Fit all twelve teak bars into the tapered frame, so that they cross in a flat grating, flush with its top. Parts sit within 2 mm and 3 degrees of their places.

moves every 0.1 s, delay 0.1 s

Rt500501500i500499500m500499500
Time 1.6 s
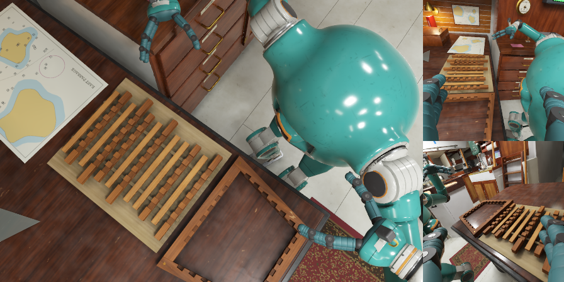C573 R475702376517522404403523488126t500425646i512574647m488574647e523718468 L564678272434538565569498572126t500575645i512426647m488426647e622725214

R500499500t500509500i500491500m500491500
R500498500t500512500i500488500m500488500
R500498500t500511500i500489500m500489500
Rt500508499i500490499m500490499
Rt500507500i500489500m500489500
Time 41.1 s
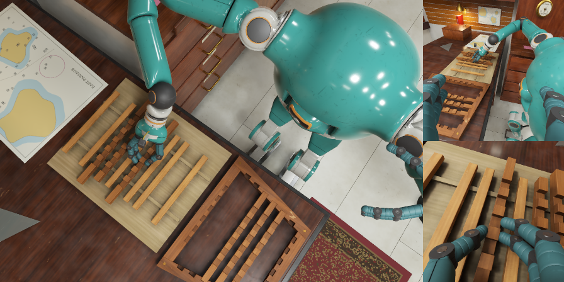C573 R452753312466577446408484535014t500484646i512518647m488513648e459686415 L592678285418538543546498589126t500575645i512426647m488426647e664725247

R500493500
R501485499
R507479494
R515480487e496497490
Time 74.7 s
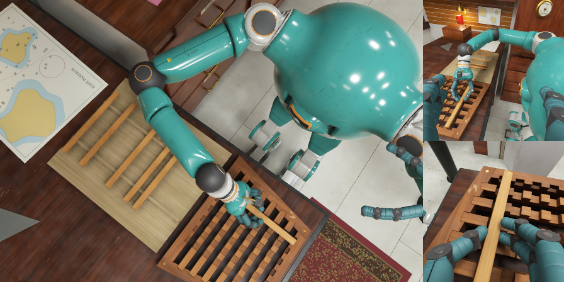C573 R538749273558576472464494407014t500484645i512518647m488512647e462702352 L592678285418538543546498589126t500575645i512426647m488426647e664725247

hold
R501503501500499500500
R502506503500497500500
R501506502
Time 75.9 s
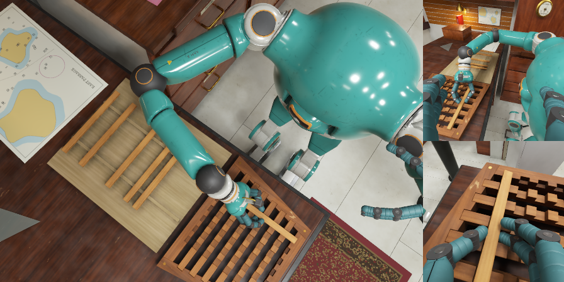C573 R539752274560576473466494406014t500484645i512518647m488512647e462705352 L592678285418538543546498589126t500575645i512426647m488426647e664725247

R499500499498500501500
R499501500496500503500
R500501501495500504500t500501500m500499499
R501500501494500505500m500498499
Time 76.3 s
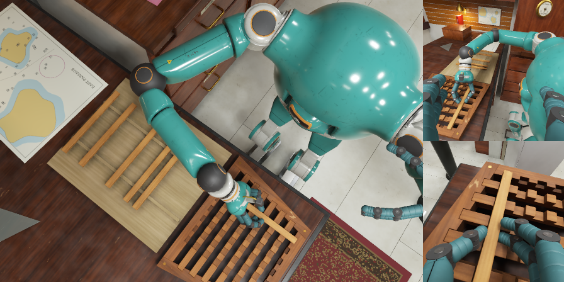C573 R539752274557576470467488407014t500483645i512518647m488512647e462704353 L592678285418538543546498589126t500575645i512426647m488426647e664725247

R501500501494500504500t500503501e498491502
R501500501496500502500t500504500m500496498
Rt500506499m500494498
R500500500t500506498m500493498
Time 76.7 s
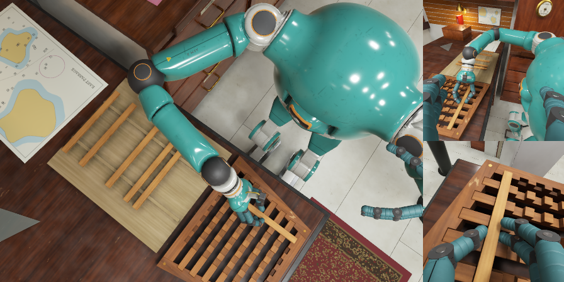C573 R539752274554577465467481407014t500484647i512518647m488513647e461702354 L592678285418538543546498589126t500575645i512426647m488426647e664725247

hold
Rt500500499m500499500
Rt500500499
Rt500499500i500501500m500501500
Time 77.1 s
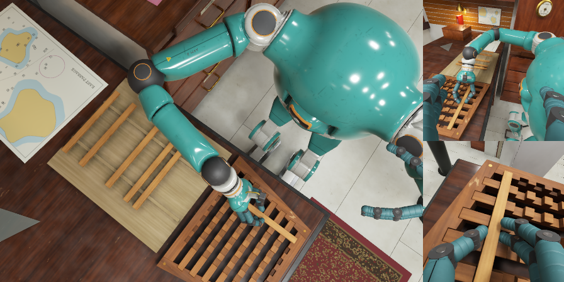C573 R539752274554577465467481407015t500483646i512518647m488513647e461702354 L592678285418538543546498589126t500575645i512426647m488426647e664725247

R500497500t500498500i500503500m500502499
R500495500t500497500i500504500m500504499
R500496500i500501500
Rt500498500i500498500m500504500
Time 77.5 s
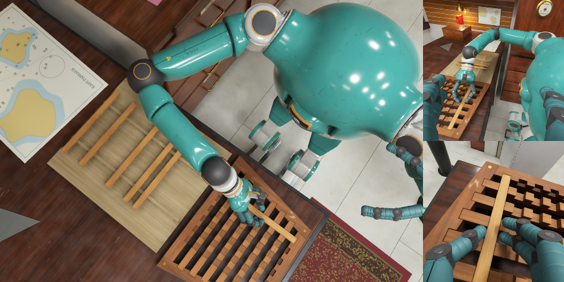C573 R539751274554577465467481407021t500480646i512521647m488517646e461701354 L592678285418538543546498589126t500575645i512426647m488426647e664725247

Rm500502500
Rt500500499
R499498500
R496492502t500501500
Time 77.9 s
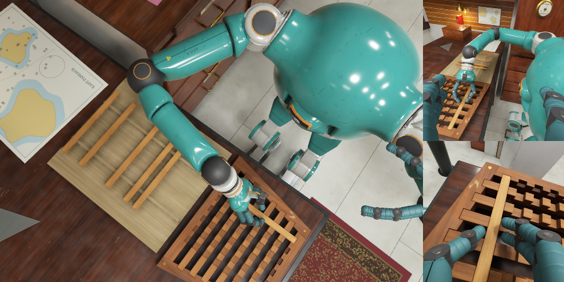C573 R539751274554577465467481407021t500480645i512518647m488518647e461701354 L592678285418538543546498589126t500575645i512426647m488426647e664725247

R490485505500502500500t500501500
R479485511500506500500
R469488516500511500500
R466492518500515500500
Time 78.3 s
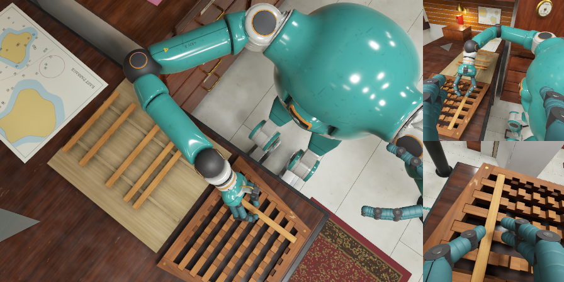C573 R530745278551577460459481411020t500481646i512518647m488518647e457697363 L592678285418538543546498589126t500575645i512426647m488426647e664725247

R467495517500517500500
R468498517500518500500
R468499517500519500500
R468500517500519500500
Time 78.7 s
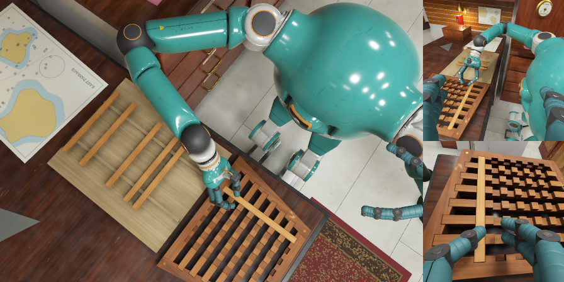C573 R513744286536576446434481428020t500481646i512518647m488518647e454693380 L592678285418538543546498589126t500575645i512426647m488426647e664725247

R468500517500519499500e500488533
R468500517500519499500
R468499517500518500500
R468500517500518500500
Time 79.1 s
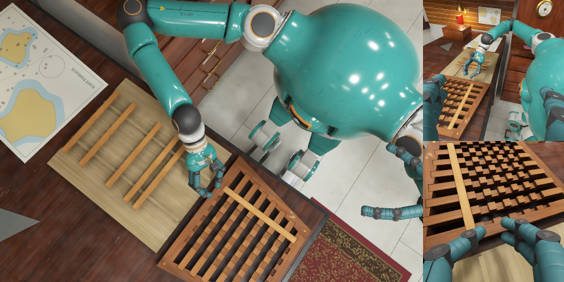C573 R499743293521576438416481449020t500481646i512518647m488518647e454688394 L592678285418538543546498589126t500575645i512426647m488426647e664725247

R468500516500519500500
R469500516501519500500
R468500516501519500500
R468501516500519500500
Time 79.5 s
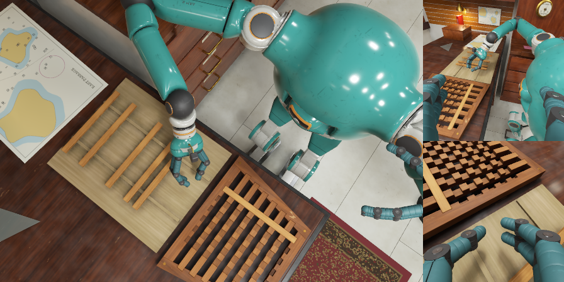C573 R486743299505576435406482472020t500481646i512518647m488518647e456685405 L592678285418538543546498589126t500575645i512426647m488426647e664725247

R468501516500519500500
R468501516500519500500
R468500516500519500500
R468501516500519500500
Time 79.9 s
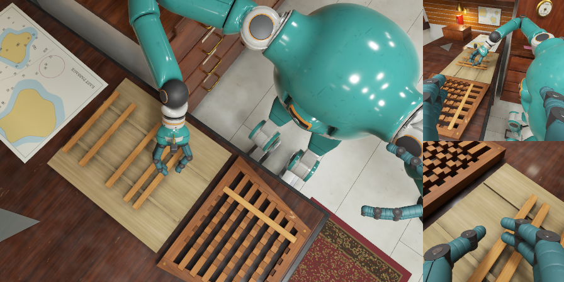C573 R470744306484575436402482503020t500481646i512518647m488518647e459683413 L592678285418538543546498589126t500575645i512426647m488426647e664725247

R468502516500519500500
R467503516500519500500
R465504517500518500500
R465506517500514500500
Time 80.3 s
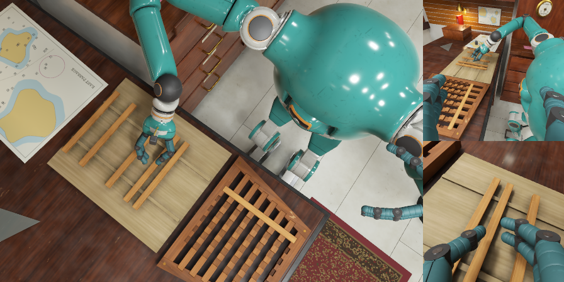C573 R456745312470575442405483527020t500481646i512518647m488518647e461681418 L592678285418538543546498589126t500575645i512426647m488426647e664725247

R467509516501509501500
R476512512500505501500
R486513508500502500500
R494508503
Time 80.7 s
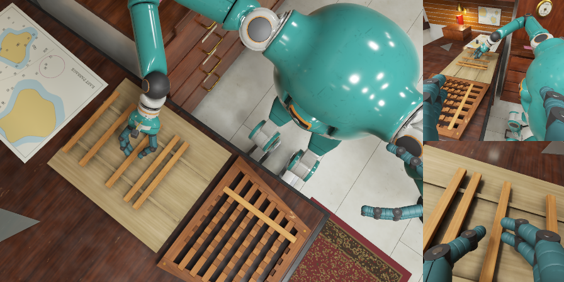C573 R445750318464575445408482536020t500481646i512518647m488518647e462680421 L592678285418538543546498589126t500575645i512426647m488426647e664725247

R498503501
R500500500
hold
hold
hold
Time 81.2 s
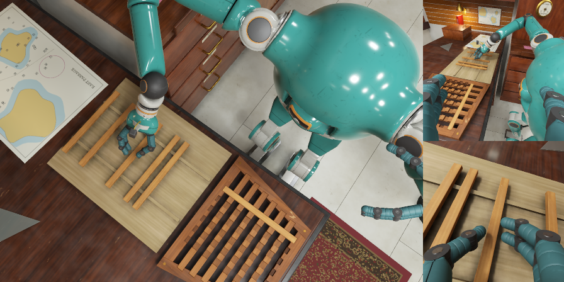C573 R445750318464575445408482536020t500481646i512518647m488518647e462680421 L592678285418538543546498589126t500575645i512426647m488426647e664725247

R500506500
R499512500
R499512500
R500508500
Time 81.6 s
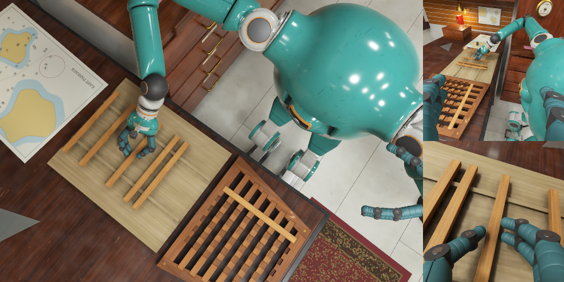C573 R444754318464575445408482536020t500481646i512518647m488518647e461682420 L592678285418538543546498589126t500575645i512426647m488426647e664725247

R501505500
R501503500
R500502500
hold
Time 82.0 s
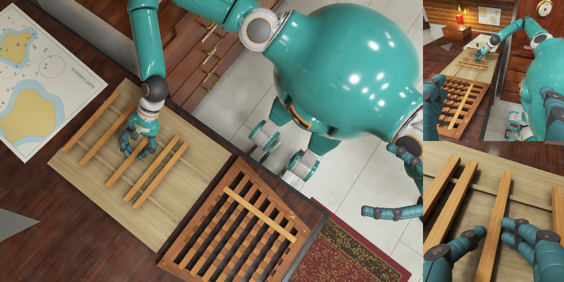C573 R445755318464575445408482536020t500481646i512518647m488518647e461683419 L592678285418538543546498589126t500575645i512426647m488426647e664725247

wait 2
Rt500503500m500496501
hold
Rt500503500
Rm500495499
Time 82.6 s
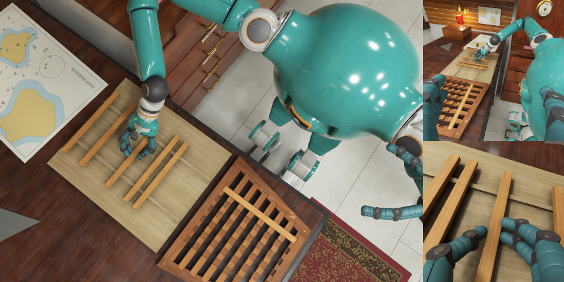C573 R445755318464575445408482536016t500483646i512518647m488515647e461683419 L592678285418538543546498589126t500575645i512426647m488426647e664725247

Rm500495499
Rt500502500m500493498
Rt500503500m500493498
Rt500504499m500492497
Rt500505498m500492497
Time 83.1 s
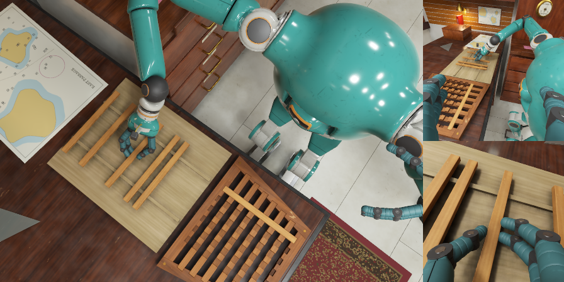C573 R445755318464575445408482536015t500483646i512518647m488513647e461683419 L592678285418538543546498589126t500575645i512426647m488426647e664725247

Rt500506497
Rt500507497
hold
R500499500
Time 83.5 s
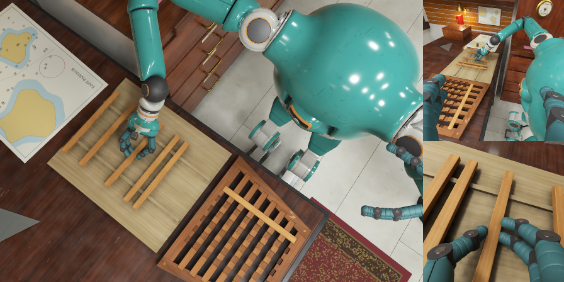C573 R445755318464575445408482536014t500484645i512518647m488513647e461683419 L592678285418538543546498589126t500575645i512426647m488426647e664725247

R500492500
R502484499
R510480494500498500500
R519480488500496500500e499493495
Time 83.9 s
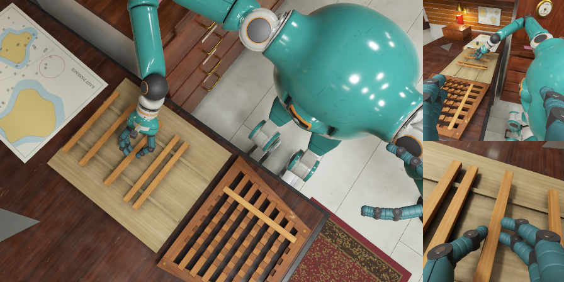C573 R446750317465575445408482535014t500484645i512518647m488513647e462681420 L592678285418538543546498589126t500575645i512426647m488426647e664725247

R527486483500491499500e496497491
R532491479500485499500
R532498481501483498500
R531498482500482498500
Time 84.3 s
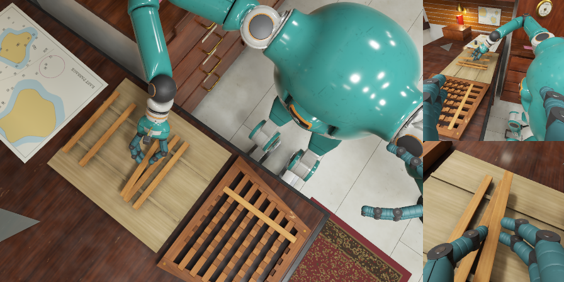C573 R460746309477576440403483517014t500484645i512518647m488513647e460681416 L592678285418538543546498589126t500575645i512426647m488426647e664726247

R529498483500482498500
R528499482500481498500
R528500482500482499500
R528500482500482499500
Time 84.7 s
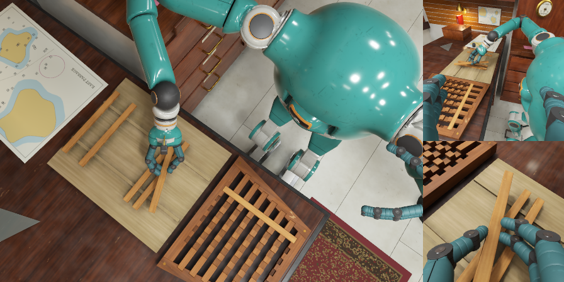C573 R473745302496577436402485489014t500484645i512518647m488513647e458684410 L592678285418538543546498589126t500575645i512426647m488426647e664725247

R528500482500482498500
R528500482500482498500
R528500482501482498500e495505476 Le501500500
R528500482501482499500
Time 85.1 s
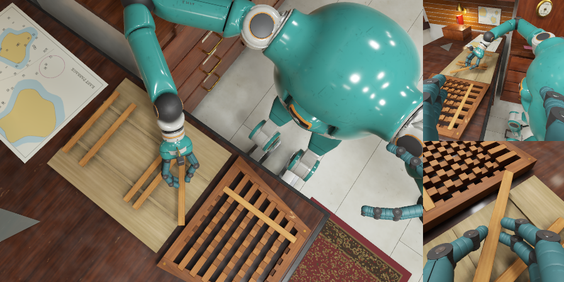C573 R487745293517578439409489460014t500484645i512518647m488513647e455687401 L592678285418538543546498589126t500575645i512426647m488426647e664725247

R528499482500482499500
R528500482500482498500
R528500482500482498500
R528500481500482499500
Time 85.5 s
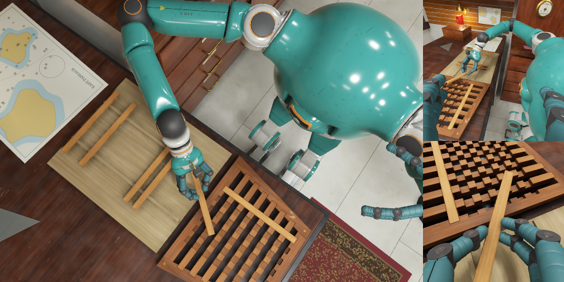C573 R500745286535577447423491437014t500484645i512518647m488513647e454691389 L592678285418538543546498589126t500575645i512426647m488426647e664725247

R529500481500482499500
R529501481500482499500e503509463
R529501482501482498500
R529501482501482499500
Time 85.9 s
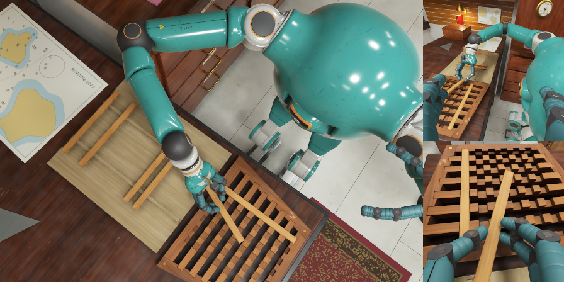C573 R514745278549577459443493418014t500484645i512518647m488513647e455696373 L592678285418538543546498589126t500575645i512426647m488426647e664725247

R530502480500482499500
R531503479500483499500
R531504480500487499500
R530505481500492499500
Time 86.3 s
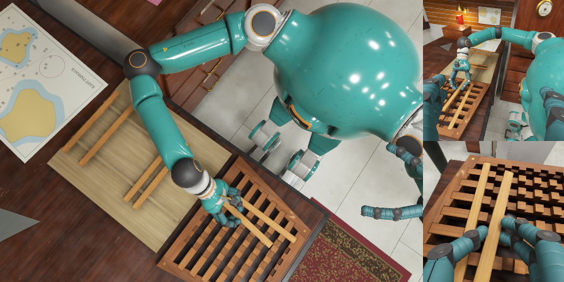C573 R526746271558576471462494408014t500484645i512518647m488513647e460702356 L592678285418538543546498589126t500575645i512426647m488426647e664725247

R523507486500496500500e511503477
R515507491
R507505496
hold
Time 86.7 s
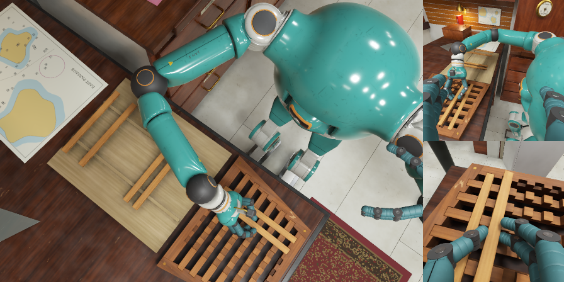C573 R533749267559576473465494406014t500484645i512518647m488513647e464703349 L592678285418538543546498589126t500575645i512426647m488426647e664725247

hold
hold
R500502500500499500500
R500504501499498499500
R500505501
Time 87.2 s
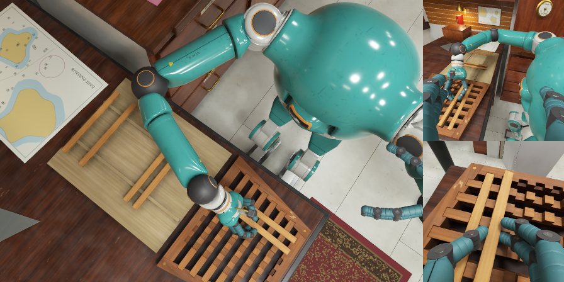C573 R533750267559576474466494406014t500484645i512518647m488513647e464704349 L592678285418538543546498589126t500575645i512426647m488426647e664725247

R500504500500500500500
hold
R501501499
R501502499499500499500
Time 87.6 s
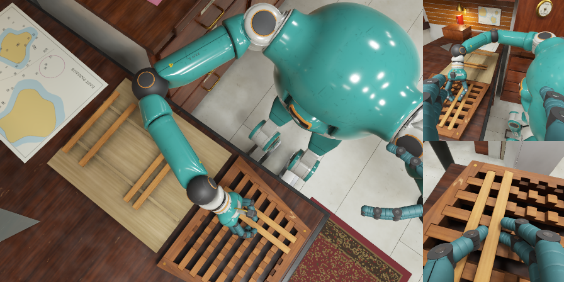C573 R534751267560576474467494406014t500484645i512518647m488513647e464705349 L592678285418538543546498589126t500575645i512426647m488426647e664725247

R500502500
R499501499
R499501499
R499501499499500500500
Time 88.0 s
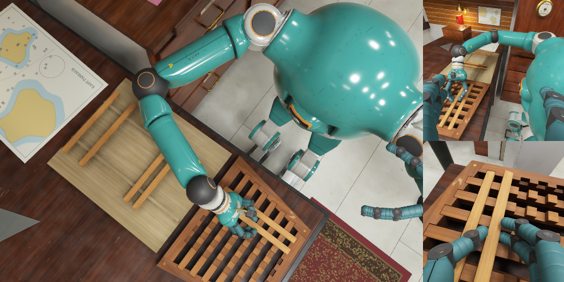C573 R533752266560575473466493406014t500484645i512518647m488513647e464705350 L592678285418538543546498589126t500575645i512426647m488426647e664725247

R499500500498500501500
R500500500496500503500
R500500500495500504500t500500501m500497499
R500500501494500505500m500496498
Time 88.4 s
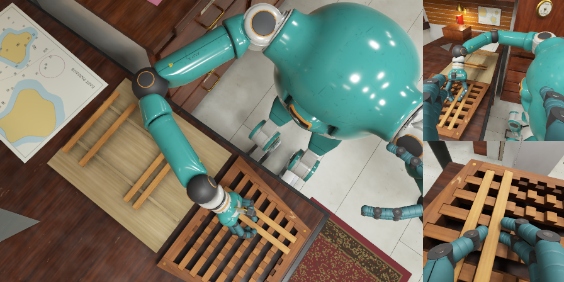C573 R533752266558575470467488406014t500484645i512518647m488513647e463705351 L592678285418538543546498589126t500575645i512426647m488426647e664725247

R501501501494500504500m500495498
R501501501t500503499m500494498
R500500501499500501500t500505498m500493498
Rt500506496
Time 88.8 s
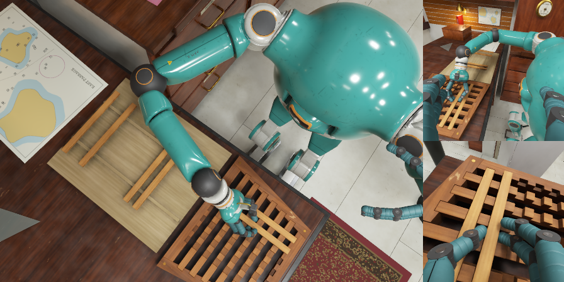C573 R533752267555576465467481407015t500483647i512518647m488512647e462704352 L592678285418538543546498589126t500575645i512426647m488426647e664725247

hold
Rt500501500m500499500
R500500500t500500501
Rt500499501i500501500m500501500
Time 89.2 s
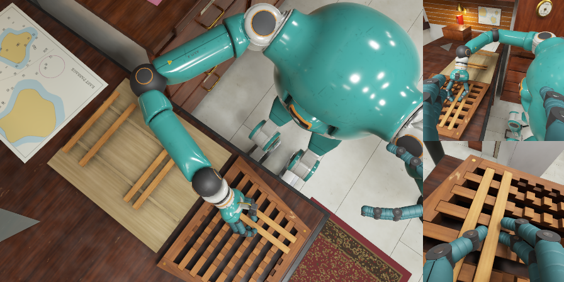C573 R533752267554576465467480408015t500483645i512518647m488513647e462704352 L592678285418538543546498589126t500575645i512426647m488426647e664725247

R500498500t500498500i500503500m500502499
R500495500t500497500m500503499
Ri500500499
Ri500498500m500504500
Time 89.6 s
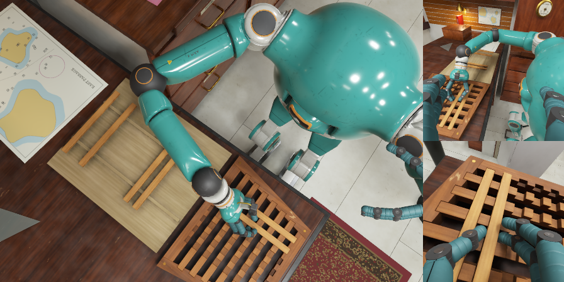C573 R533751267554576465467480408020t500481646i512520647m488515647e462703352 L592678285418538543546498589126t500575645i512426647m488426647e664725247

hold
Rt500501499
R500499500
R497492502
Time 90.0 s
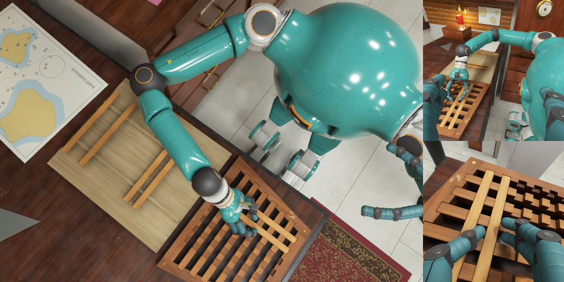C573 R533750267555576465468480407020t500481645i512518647m488518647e462703352 L592678285418538543546498589126t500575645i512426647m488426647e664725247

R491486506500501500500
R480486513500504500500
R470488519500507500500
R464492524500512500500e485486543
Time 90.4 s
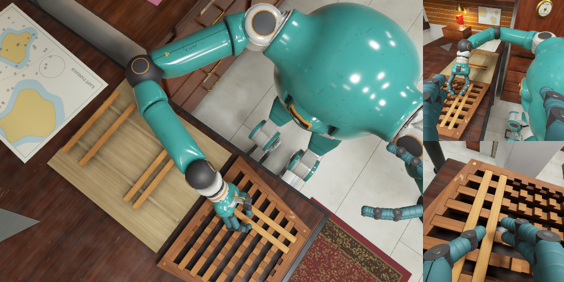C573 R523745273551576460460480410020t500481645i512518647m488518647e458700360 L592678285418538543546498589126t500575645i512426647m488426647e664725247

R462495526500516499500e487484547
R462497526500517499500
R463499525500518500500
R464500524500518500500
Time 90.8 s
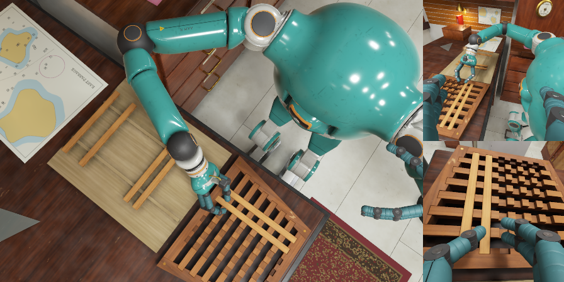C573 R508744282541575449441480422020t500481645i512518647m488518647e454694381 L592678285418538543546498589126t500575645i512426647m488426647e664725247

R464500524500518500500
R464500524500518500500
R464500524500518499500
R464500524500518499500
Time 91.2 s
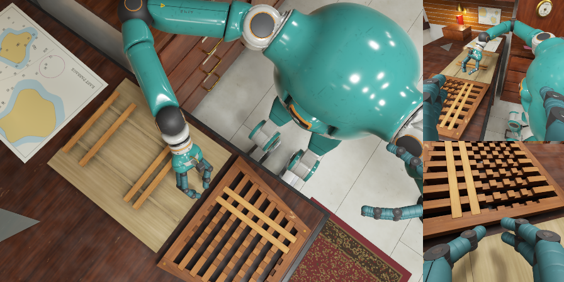C573 R490744293525575439419481444020t500481645i512518647m488518647e455689399 L592678285418538543546498589126t500575645i512426647m488426647e664725247

R464500524500518500500
R464500524500519500500
R464500524500519500500
R464500523500518500500
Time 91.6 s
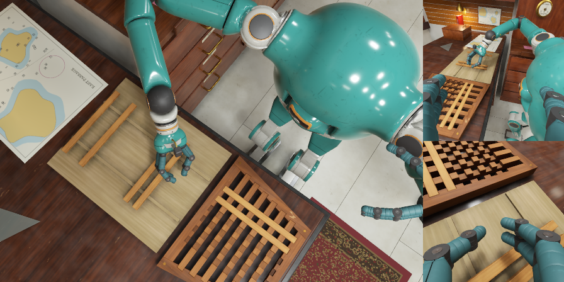C573 R476744302509575434408481466020t500481645i512518647m488518647e459683413 L592678285418538543546498589126t500575645i512426647m488426647e664725247

R464500523500518500500
R464500524501518500500
R465500524500518500500
R464500523500518500500
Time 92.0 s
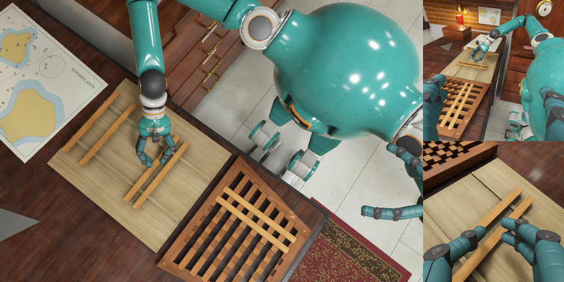C573 R459744312491574434402481492020t500481645i512518647m488518647e464678423 L592678285418538543546498589126t500575645i512426647m488426647e664725247

R463501523500519500500
R463501523500519500500
R463502524500518500500
R462503525500517500500
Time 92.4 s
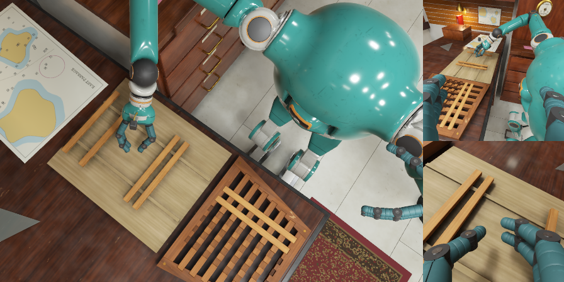C573 R443744322474574438404482519020t500481645i512518647m488518647e468674428 L592678285418538543546498589126t500575645i512426647m488426647e664725247

R461504525500515500500
R464507523500511500500
R468509519500507500500
R478511514
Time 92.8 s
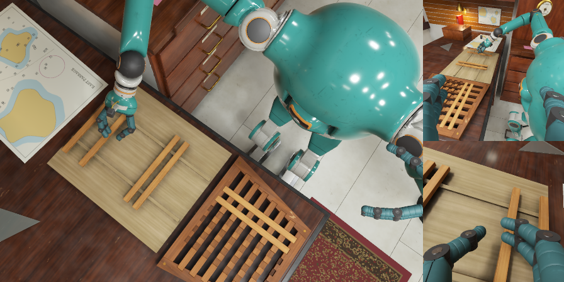C573 R425748332464574444408482536020t500481645i512518647m488518647e469672430 L592678285418538543546498589126t500575645i512426647m488426647e664725247

R487511508
R495507504
hold
R500500500
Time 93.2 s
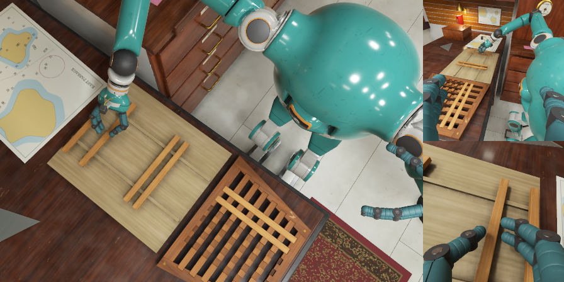C573 R423750334464574444408482536020t500481645i512518647m488518647e469673429 L592678285418538543546498589126t500575645i512426647m488426647e664725247

hold
R500501499
R500506499
R499512499
R499512500501500501500
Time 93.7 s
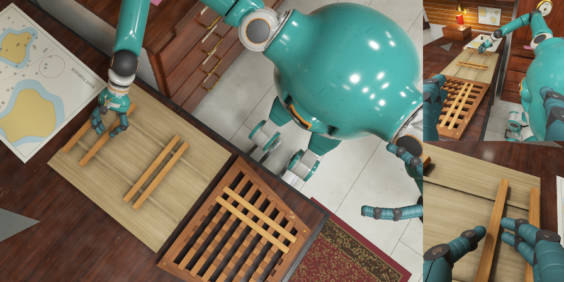C573 R423752334464574444408482536020t500481645i512518647m488518647e468674429 L592678285418538543546498589126t500575645i512426647m488426647e664725247

R500509500
R501505500500500500500
R500502500
hold
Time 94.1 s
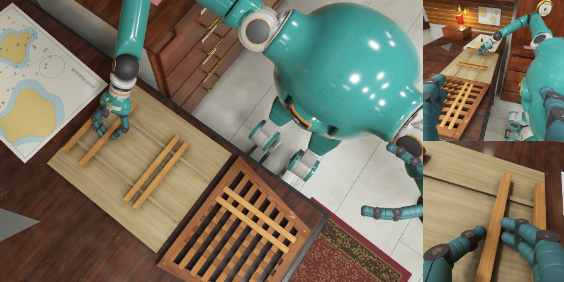C573 R423755334463574444408481536020t500481645i512518647m488518647e467675428 L592678285418538543546498589126t500575645i512426647m488426647e664725247

R500500500
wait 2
Rt500503500m500496500
hold
Rm500496500
Rm500495500
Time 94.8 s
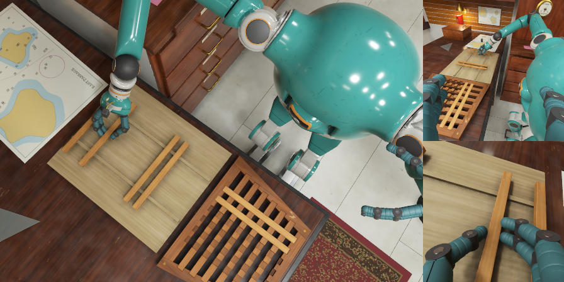C573 R423755334463574444408481536016t500483645i512518647m488514647e467675428 L592678285418538543546498589126t500575645i512426647m488426647e664725247

Rt500501500
Rt500502500m500495499
Rt500504500m500494499
Rt500505500m500493498
Rt500506500
Rt500506499m500492497
Rt500506497
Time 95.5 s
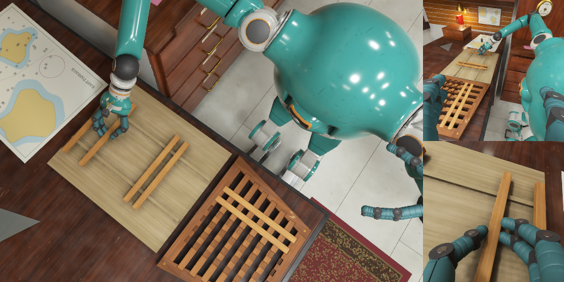C573 R423755334463574444408481536014t500484647i512518647m488513648e467675428 L592678285418538543546498589126t500575645i512426647m488426647e664725247

hold
R500499500
R500492500
R501484499
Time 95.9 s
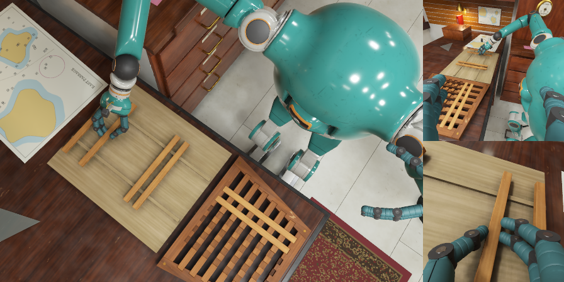C573 R423754334463574444408481536014t500485646i512518647m488513648e468674428 L592678285418538543546498589126t500575645i512426647m488426647e664725247

R509480493500499500500
R520481485500497500500
R530486477500492499500
R537492472500487499500
